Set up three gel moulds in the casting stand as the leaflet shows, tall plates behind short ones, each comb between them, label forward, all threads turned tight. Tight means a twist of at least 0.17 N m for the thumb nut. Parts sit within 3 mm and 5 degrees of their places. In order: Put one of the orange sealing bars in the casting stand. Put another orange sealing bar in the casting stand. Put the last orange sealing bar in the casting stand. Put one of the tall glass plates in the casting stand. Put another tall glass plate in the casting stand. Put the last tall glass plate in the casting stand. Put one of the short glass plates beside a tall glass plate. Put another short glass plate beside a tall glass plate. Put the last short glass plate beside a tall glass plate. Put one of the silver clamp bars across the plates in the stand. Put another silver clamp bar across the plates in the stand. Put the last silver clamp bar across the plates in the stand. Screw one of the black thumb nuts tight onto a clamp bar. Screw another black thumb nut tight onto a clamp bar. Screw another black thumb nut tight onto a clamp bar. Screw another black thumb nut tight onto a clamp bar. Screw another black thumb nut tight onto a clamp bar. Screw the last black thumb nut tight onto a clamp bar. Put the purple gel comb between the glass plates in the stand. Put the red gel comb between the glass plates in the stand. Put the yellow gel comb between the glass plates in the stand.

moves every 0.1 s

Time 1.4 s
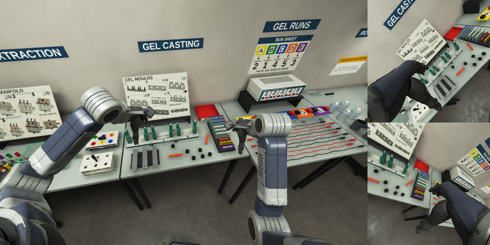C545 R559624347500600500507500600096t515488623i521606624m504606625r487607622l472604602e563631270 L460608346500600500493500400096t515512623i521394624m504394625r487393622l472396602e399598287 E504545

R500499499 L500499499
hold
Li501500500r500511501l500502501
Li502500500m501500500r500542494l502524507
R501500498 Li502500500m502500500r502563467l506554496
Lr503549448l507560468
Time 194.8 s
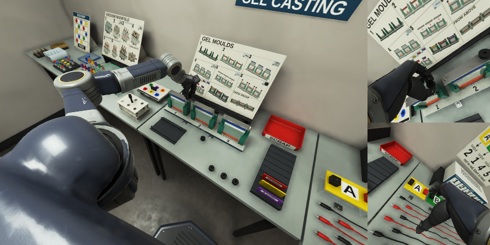C549 R637605261500600500560500580096t515488623i521606624m504606625r487607622l472604602e610595174 L509621400501600500442501419017t514472624i523440626m506440625r490457556l478458551e428566335 E537549

L499500499
L499501499
L499502499
L500502499
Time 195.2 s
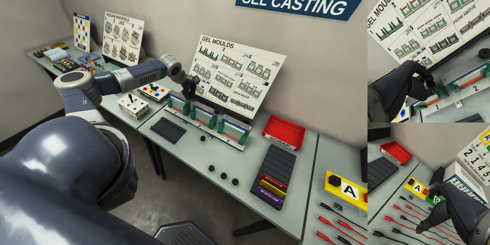C549 R637605261500600500560500580096t515488623i521606624m504606625r487607622l472604602e610595174 L509622400502600500442501419017t514472624i523440626m506440625r490457556l478458551e428566335 E537549

L499503499
hold
hold
L499503500
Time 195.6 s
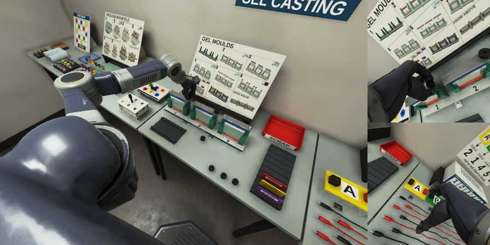C549 R637606261500600500560500580096t515488623i521606624m504606625r487607622l472604602e610595174 L509622400502600500442501419017t514472624i523440626m506440625r490457556l478458551e428566335 E537549

hold
hold
L499502499499500500500
hold
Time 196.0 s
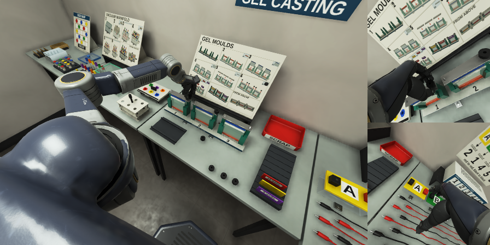C549 R638606261500600500560500580096t515488623i521606624m504606625r487607622l472604602e610595174 L509622400502600499442500419017t514472624i523440626m506440625r490457556l478458551e428566335 E537549

hold
L498503499
L498502500t503485496i498511496m500503500
L498501499
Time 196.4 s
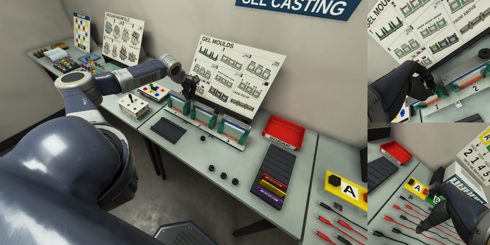C549 R637606261500600500560500580096t515488623i521606624m504606625r487607622l472604602e610595174 L509622400502600499442500419017t514472624i523440626m506440625r490457556l478458551e428566335 E537549

L499501498
L498500498
L498499497
L499500497
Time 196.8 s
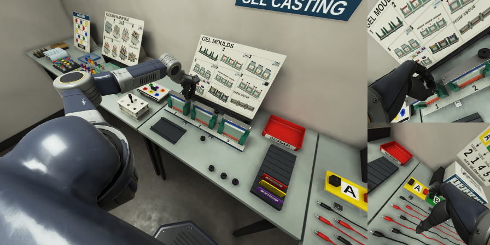C549 R637606261500600500560500580096t515488623i521606624m504606625r487607622l472604602e610595174 L509621400502600499442500419017t514472624i523440626m507439626r490457556l478458551e428566335 E537549

L500500497t503487496i499510496
L499499497t502490498i499508497m500502499
hold
L500500500
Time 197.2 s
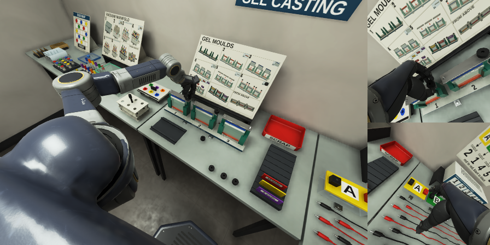C549 R637605261500600500560500580096t515488623i521606624m504606625r487607622l472604602e610595174 L509621399501600499442500419018t514472625i524441626m507439626r490457556l478458551e427566334 E537549

L501501500
L500502500
hold
Lt503487497m500502499
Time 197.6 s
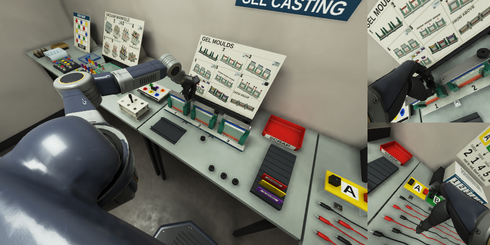C549 R637605261500600500560500580096t515488623i521606624m504606625r487607622l472604602e610595174 L509622399502600499442500419017t514473625i524441625m507440625r490457556l478458551e428566335 E537549

Lt503486496i498509497m500503499
L498500499t503484496m500504499
L497500499
Li498510496
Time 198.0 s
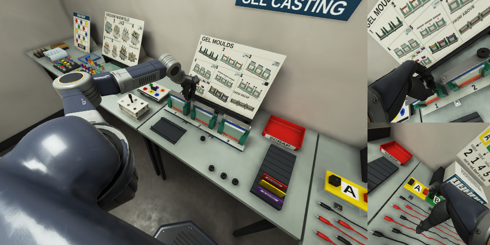C549 R637606261500600500560500580096t515488623i521606624m504606625r487607622l472604602e610595174 L509621399502600499442500419017t515472624i524440626m507439625r490457556l478458551e427566334 E537549

L497499499
hold
L497499499
L497498499
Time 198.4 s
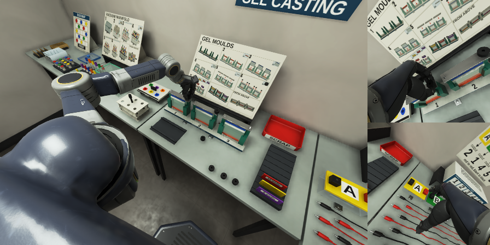C549 R637605261500600500560500580096t515488623i521606624m504606625r487607622l472604602e610595174 L508621399501600499442500419017t515472624i524440625m507439626r490457556l478458551e427566334 E537549

L498499500
L500500500
L500501499
L499502499
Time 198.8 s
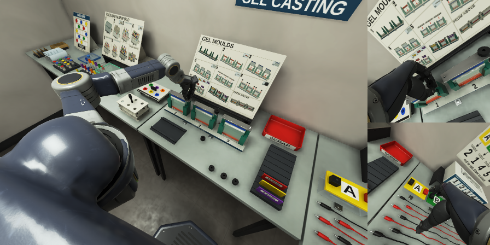C549 R637605261500600500560500580096t515488623i521606624m504606625r487607622l472604602e610595174 L508621399502600499442500419017t515472624i524440625m507439626r490457556l478458551e427566334 E537549

L499502499
L500502499
L501502499
L500501499
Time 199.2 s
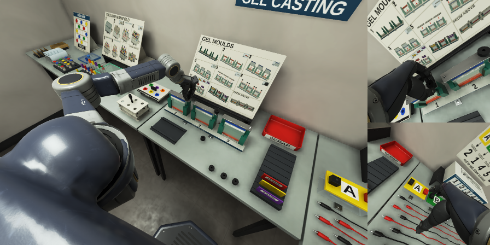C549 R638606261500600500560500580096t515488623i521606624m504606625r487607622l472604602e610595174 L508622399502600499442500419017t515472625i524441625m507440625r490457556l478458551e427567334 E537549

L499500500
hold
L499499500
L498499501
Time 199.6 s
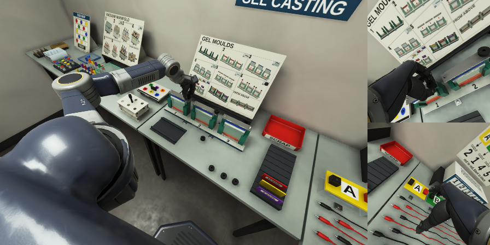C549 R637606261500600500560500580096t515488623i521606624m504606625r487607622l472604602e610595174 L508621400501600499442500419017t515472625i524441625m507440626r490457556l478458551e427567334 E537549

L499499501
L499498501
hold
L500500500
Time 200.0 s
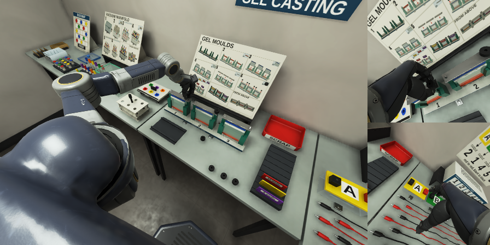C549 R637605261500600500560500580096t515488623i521606624m504606625r487607622l472604602e610595174 L507621400501600499442500419017t515472625i524441625m507440626r490457556l478458551e427567334 E537549

L500501500
L500502499
L499502499
L500502498
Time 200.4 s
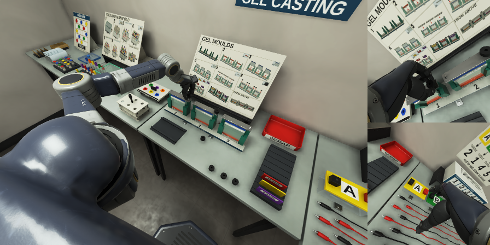C549 R637605261500600500560500580096t515488623i521606624m504606625r487607622l472604602e610595174 L507622400502600499442500419017t515472625i524441625m507440626r490457556l478458551e427567334 E537549

L500502498
L499501499
L500500499
hold
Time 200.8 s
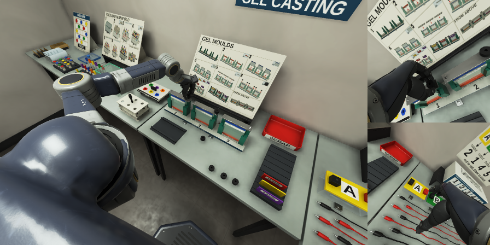C549 R637606261500600500560500580096t515488623i521606624m504606625r487607622l472604602e610595174 L508621400502600499442500419017t515472625i524441625m507440626r490457556l478458551e427567334 E537549

L500499500
L501499501
L501499500
L501498499
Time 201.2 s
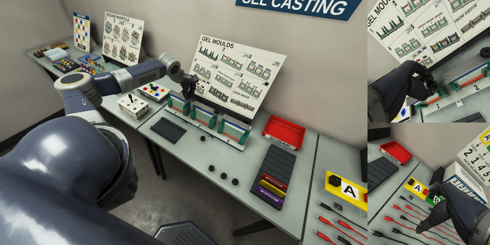C549 R637606261500600500560500580096t515488623i521606624m504606625r487607622l472604602e610595174 L508621401501600499442500419017t515472625i524441625m507440626r490457556l478458551e428567334 E537549

L501498500t502485496i498509497m499505498
L500499500
L500501499
L499502499
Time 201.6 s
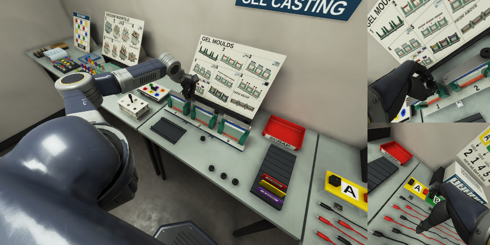C549 R637605261500600500560500580096t515488623i521606624m504606625r487607622l472604602e610595174 L508621401502600499442500419017t514472624i523440625m506440626r490457556l478458551e428567335 E537549

L499502499
hold
L499502499
hold
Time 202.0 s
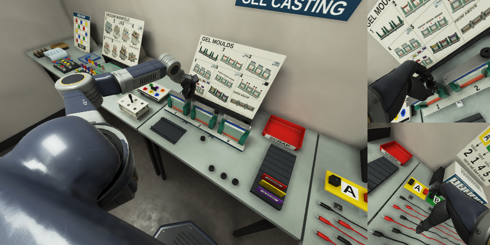C549 R637606261500600500560500580096t515488623i521606624m504606625r487607622l472604602e610595174 L508622401502600499442500419017t514472624i523440625m506440626r490457556l478458551e428567335 E537549

L500500499
hold
L500500499
L501499498
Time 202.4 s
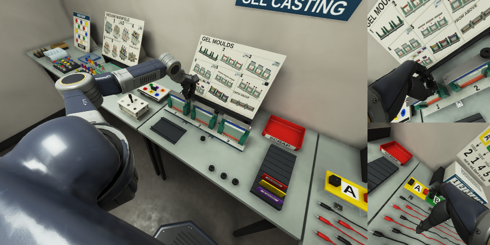C549 R637606261500600500560500580096t515488623i521606624m504606625r487607622l472604602e610595174 L508621401501600499442500419017t514472624i523440625m506440626r490457556l478458551e428567335 E537549

hold
L502498499
hold
hold
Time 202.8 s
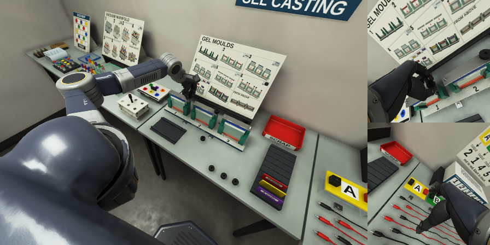C549 R637605261500600500560500580096t515488623i521606624m504606625r487607622l472604602e610595174 L509621400501600499442500419017t514472624i523440625m506440626r490457556l478458551e428567335 E537549

L499500499
L499501499
L500502499
L500502499
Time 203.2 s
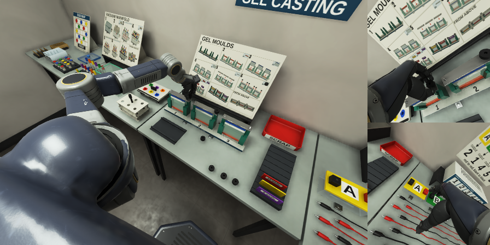C549 R637605261500600500560500580096t515488623i521606624m504606625r487607622l472604602e610595174 L509622401502600499442500419017t514472624i523440625m506440625r490457556l478458551e428567335 E537549

L499503499
hold
hold
Lt501486496m500505498
hold
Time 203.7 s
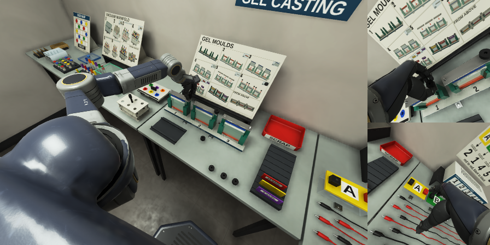C549 R637606261500600500560500580096t515488623i521606624m504606625r487607622l472604602e610595174 L509622401502600499442500419017t514472624i523440625m506440625r490457556l478458551e428568335 E537549

hold
L498501499
L496500499498501498500
L495499499498501496500
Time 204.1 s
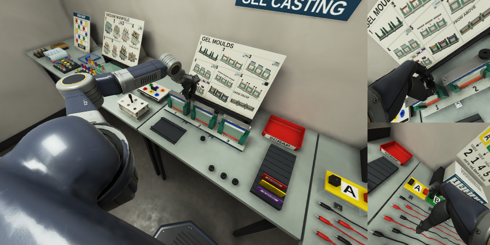C549 R637606261500600500560500580096t515488623i521606624m504606625r487607622l472604602e610595174 L509622401502600499442500419017t514472624i523440625m506440625r490457556l478458551e428568335 E537549

L495500499499500497500
L498503498
L499504498
L499505499
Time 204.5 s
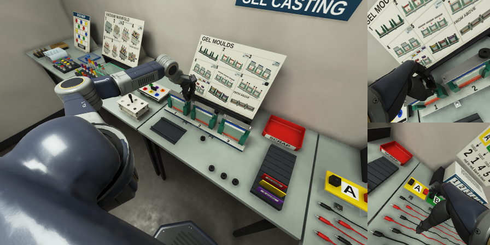C549 R637605261500600500560500580096t515488623i521606624m504606625r487607622l472604602e610595174 L508623400506600497441501419017t513472624i523440625m506439625r490457556l478458551e427570334 E537549

L499506499
L499504499
hold
L499504499499500500500
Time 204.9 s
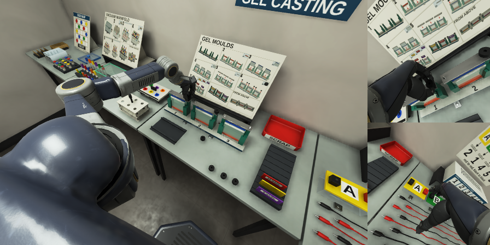C549 R637606261500600500560500580096t515488623i521606624m504606625r487607622l472604602e610595174 L508624401506600498441501419017t513472624i523440625m506439625r490457556l478458551e427571334 E537549

hold
L499500499500500500500
hold
hold
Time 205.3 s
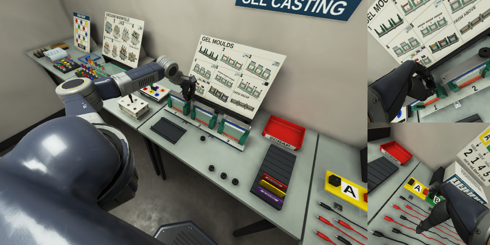C549 R637606261500600500560500580096t515488623i521606624m504606625r487607622l472604602e610595174 L508623400506600497441501419017t513472624i523440625m506439625r490457556l478458551e427571334 E537549

hold
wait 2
L498500498501500503500t502490498i499507498m500504498
L497499498502500506500t501497499i500502499m500501499
L493498502502500505500t500501500i500499500m500499500
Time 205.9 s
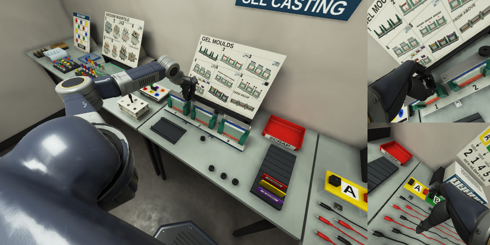C549 R637606261500600500560500580096t515488623i521606624m504606625r487607622l472604602e610595174 L508623400502600499441500419018t514471624i524439626m506438625r490457556l478458551e427569334 E537549

L487498505t499503500i499499500m500498500
L480498502t499504500i499498500m500497500
L482499493t500505500i499498499m500495500
L505499480t501502500i499498498m500494500r500502504l500500503e498496499
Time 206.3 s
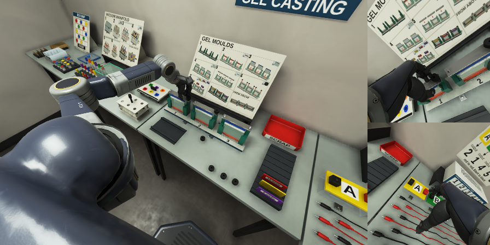C549 R637605260500600500560500580096t515488623i521606624m504606625r487607622l472604602e610595173 L502623400500600500441500419029t513475624i524428627m506435625r490457556l478458551e424569331 E537549

L529499474r500501504l501502505e511495508
L536500489i500509498r500501507l501503506e521497514
L527500510i500509498r500501505l500501503
L497498526t501500500i501502500m501504499r500501505l500500502
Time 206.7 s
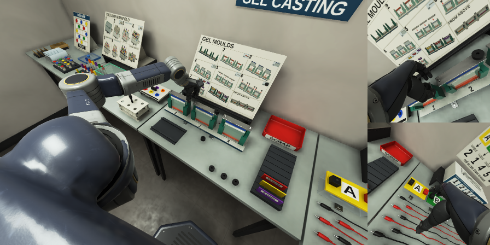C549 R637606261500600500560500580096t515488623i521606624m504606625r487607622l472604602e610595174 L513623399500600500441500419030t514476624i523431625m506430626r490459563l478460557e431568336 E537549

L473499524m501501500r500500502l500500502
L464500507r500500502e482503489
L471500487t492492499e476498485
L502500472t498497500e490496494
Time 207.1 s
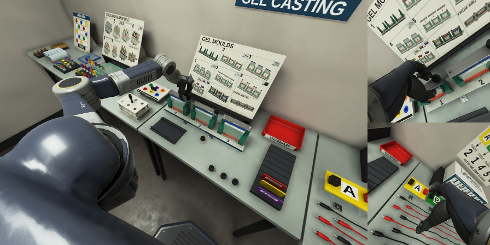C549 R638606261500600500560500580096t515488623i521606624m504606625r487607622l472604602e610595173 L502623401500600500441500419031t515477624i524431625m507431626r490460566l478460559e425569332 E537549

L529499472l501501501e508495506
L539500487
L527500509i500509499
L496498526i500502500m500503499
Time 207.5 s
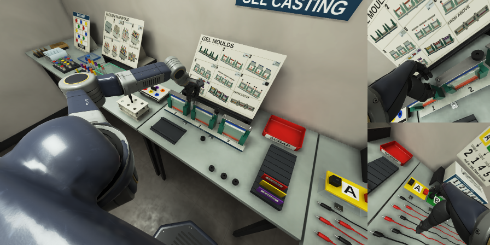C549 R637605261500600500560500580096t515488623i521606624m504606625r487607622l472604602e610594174 L513623399500600500441500419030t515475624i524431625m507430626r490460566l479461560e430568336 E537549

L472499525i500499500
L464500507e482501489
L471500487t492493499
L503500472t498497499
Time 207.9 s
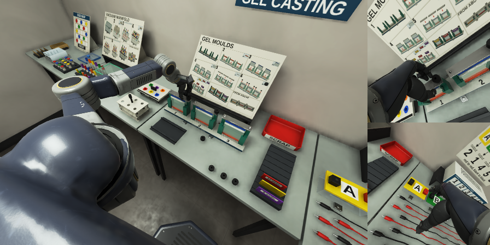C549 R638606261500600500560500580096t515488623i521606624m504606625r487607622l472604602e610595173 L502623401500600500441500419031t515476625i524430625m507431625r490460566l479461560e425569332 E537549

L529500472
L538500488i501508499e522496515
L527500509t500501500i500509499
L497498525i500502500
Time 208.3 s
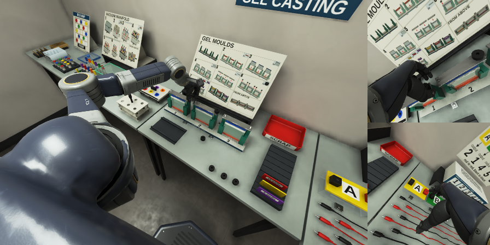C549 R637605261500600500560500580096t515488623i521606624m504606625r487607622l472604602e610594174 L513623399500600500441500419029t515475624i524431625m507430625r490460566l479461560e430568336 E537549

L472499525
L463500507i500499500e482502489
L470500487t492493499e475498484
L503500472e489496493
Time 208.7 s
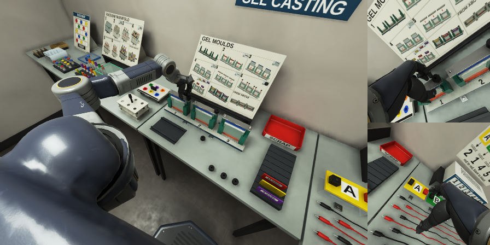C549 R638605261500600500560500580096t515488623i521606624m504606625r487607622l472604602e610595173 L502623401500600500441500419031t515477624i524431625m507431625r490460566l479461560e425569332 E537549

L530499472
L539500488
L527500509i500509499
L496499525i500502500
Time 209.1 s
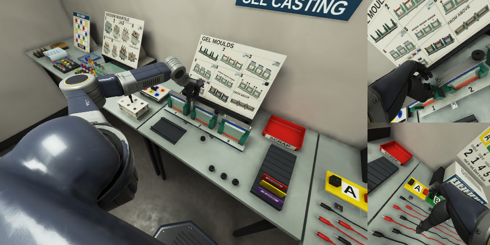C549 R637606261500600500560500580096t515488623i521606624m504606625r487607622l472604602e610595174 L513623399500600500441500419030t515476624i524431625m507430625r490460566l479461560e430568336 E537549

L472500525e495501497
L464500507i500499500
L468500490
L484500486
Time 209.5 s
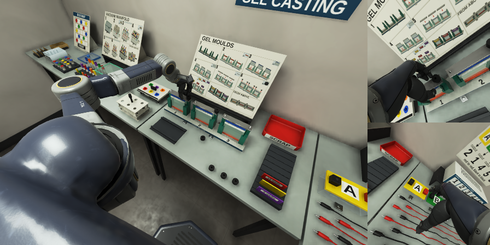C549 R637605261500600500560500580096t515488623i521606624m504606625r487607622l472604602e610594174 L502623401500600500441500419030t515476624i524431625m507431625r490460566l479461560e425569332 E537549

L495499493
hold
hold
L519499485
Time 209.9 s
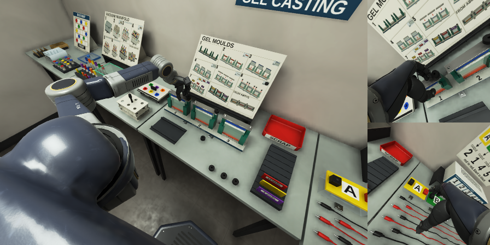C549 R637605261500600500560500580096t515488623i521606624m504606625r487607622l472604602e610594174 L500623400500600500441500419030t515476624i523431625m507431625r490460566l479461560e423569331 E537549

L536499476i500500501e515494511
L542500488i501502500
L528500508i501509499
L497498524i501502499
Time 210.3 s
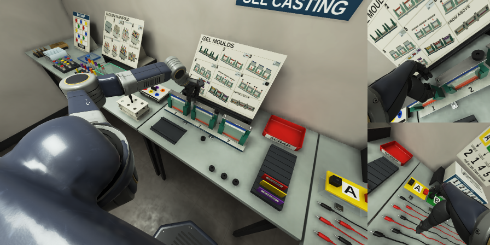C549 R637605261500600500560500580096t515488623i521606624m504606625r487607622l472604602e610594174 L513623399500600500441500419030t515475624i523431625m507430625r490460566l479461560e431568336 E537549

L471499525
L463500507i500499500e482502489
L469501488t492494500e475498484
L502501473t497497500e489497493
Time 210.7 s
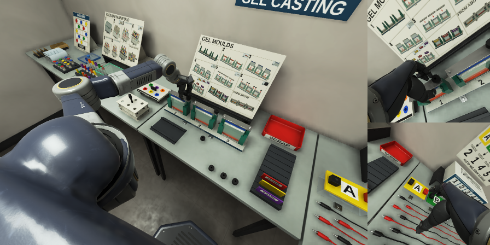C549 R638605261500600500560500580096t515488623i521606624m504606625r487607622l472604602e610595173 L502623401500600500441500419031t515476624i524430625m507431625r490460566l479461560e425569332 E537549

L529499472t499499500e508495506
L539500488i501507499
L527500509i500509499
L496498525i500502500
